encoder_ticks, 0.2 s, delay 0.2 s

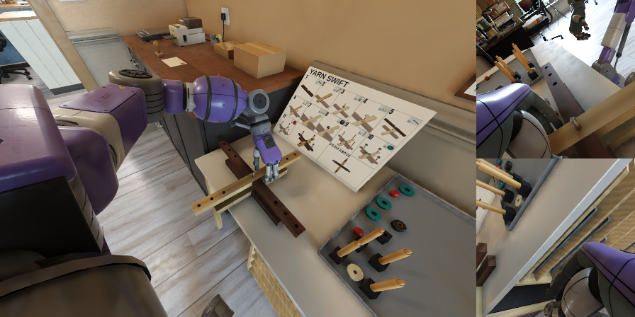R joints -32 37 -18 134 -146 5 -97, 172 -53 17, 23 96 -15, 70 -27 -66, 5, tips 15 37 124, 21 56 125, 4 56 125, -13 57 121. L joints 106 59 -89 86 120 -72 -85, 472 247 64, -5 2 -100, 22 98 0, 37, tips 15 -21 124, 24 -73 126, 6 -73 126, -10 -42 57. Torso joints 326. Base. Head 45 47. Camera 170 56 506, 48 48 -73, 71 -71 0
1678,2473,1847,3570,382,2103,946,5,15,37,124,21,56,125,4,56,125,-13,57,121,3252,2720,1033,3022,3417,1228,1077,37,15,-21,124,24,-73,126,6,-73,126,-10,-42,57,326,0,0,2048,2561,2582

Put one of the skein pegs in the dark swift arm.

1678,2473,1848,3571,382,2104,946,5,15,37,124,21,57,125,3,56,125,-13,57,121,3311,2759,1031,3079,3434,1220,1099,38,15,-19,124,24,-73,126,6,-73,126,-10,-41,65,325,0,0,2048,2560,2582
